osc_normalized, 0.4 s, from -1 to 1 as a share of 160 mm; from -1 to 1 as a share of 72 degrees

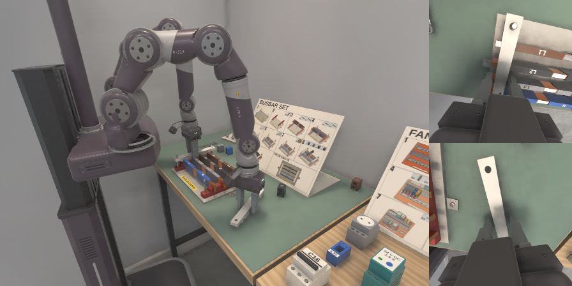R 366 -312 884, 0 0 -100, 57 -82 0, 40. L 303 73 930, 0 0 -100, 17 -99 0, 36. Base. Camera 60 -855 1361, 33 87 -38, 93 -37 -6

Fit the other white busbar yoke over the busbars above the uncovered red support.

[0.004, 0.002, -0.003, 0.000, 0.000, 0.000, 1.00, 0.000, 0.000, 0.000, -0.001, 0.002, 0.000, 0.23, 0.000, 0.000, 0.000]
